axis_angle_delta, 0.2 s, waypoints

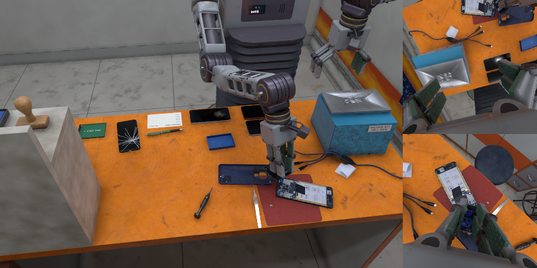R 769 -108 95, 32 14 -94, 43 -90 1, 22. L 581 75 269, 0 0 -100, 0 -100 0, 112. Camera 1297 -386 779, -71 7 -71, 11 99 -1

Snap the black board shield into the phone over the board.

right position: 0.8 1.6 0.0; rotation: 0.00 0.00 1.00 21.5; gripper: 1.8
left position: 0.0 0.0 0.0; rotation: 0.20 -0.98 -0.06 0.1
